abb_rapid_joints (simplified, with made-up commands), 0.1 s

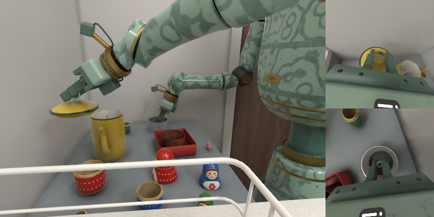R joints 5 13 -4 90 30 -79 -144, 459 -314 37, 43 -7 -90, -16 -99 0, 14. L joints 72 19 -92 72 28 -46 -95, 675 58 256, 83 -24 -51, -28 -96 0, 29. Torso joints 464. Base. Camera 492 508 345, -6 -96 -28, -100 7 -1
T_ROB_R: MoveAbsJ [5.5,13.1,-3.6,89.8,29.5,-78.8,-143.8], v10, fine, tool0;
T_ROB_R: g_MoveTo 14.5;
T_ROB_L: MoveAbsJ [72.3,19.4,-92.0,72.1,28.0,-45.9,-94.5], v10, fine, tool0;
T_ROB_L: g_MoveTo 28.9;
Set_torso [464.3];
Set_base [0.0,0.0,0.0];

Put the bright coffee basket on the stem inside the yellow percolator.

T_ROB_R: MoveAbsJ [5.2,13.1,-3.0,92.4,30.8,-81.9,-142.9], v150, fine, tool0;
T_ROB_R: g_MoveTo 8.8;
T_ROB_L: MoveAbsJ [72.3,19.5,-91.9,72.2,27.9,-46.0,-94.5], v10, fine, tool0;
T_ROB_L: g_MoveTo 22.2;
